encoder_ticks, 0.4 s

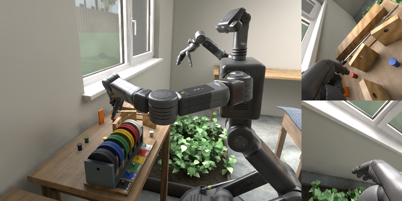R joints 116 97 -73 122 -99 100 -136, 331 -471 304, 0 0 -100, 91 -42 0, 96, tips 15 -12 123, 21 106 124, 4 106 125, -13 107 122, -28 104 102. L joints 87 44 -79 80 109 -59 -60, 583 166 136, 25 -4 -97, -10 99 -7, 72, tips 15 12 123, 15 -105 124, 7 -44 74, -10 -40 66, -21 -39 60. Torso joints 253. Base. Camera 147 1033 534, 27 -91 -33, -96 -29 1
3368,3157,1222,3441,918,3180,502,96,15,-12,123,21,106,124,4,106,125,-13,107,122,-28,104,102,3034,2551,1148,2955,3292,1376,1366,72,15,12,123,15,-105,124,7,-44,74,-10,-40,66,-21,-39,60,253,0,0,2048

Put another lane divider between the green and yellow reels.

3368,3157,1222,3441,919,3180,502,96,15,-12,123,21,106,124,4,106,125,-13,107,122,-28,104,102,3014,2542,1147,2945,3286,1385,1347,72,15,12,123,15,-105,124,7,-44,73,-10,-40,66,-21,-39,59,253,0,0,2048
